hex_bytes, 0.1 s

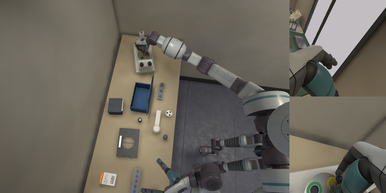R -56 1411 1022, -1 100 0, -81 -1 59, 13, tips 21 34 153, 24 80 155, 9 55 88. L 19 940 -4, -77 47 44, 49 -1 87, 119, tips 21 14 152, 30 -130 154, 6 -130 154. Base. Camera 1518, -2 92 38, 100 2 0

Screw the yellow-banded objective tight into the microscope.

801800805800800800E717AE8267FE8487DF7FF800800800800800800800800800000800800800800800800800800800800800800
